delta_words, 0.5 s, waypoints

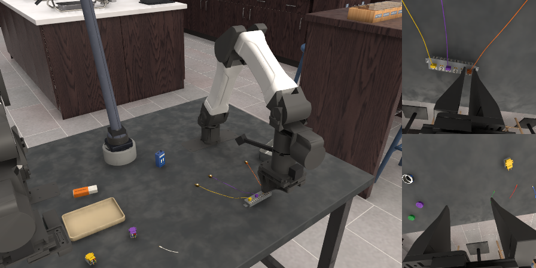R -299 454 397, -1 100 1, 81 0 58, 75. L 171 552 704, 1 100 1, 81 -1 59, 14. Camera 575, 0 48 88, 100 0 0

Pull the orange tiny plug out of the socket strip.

R right 0 L right 1 tipaway 0 close 12
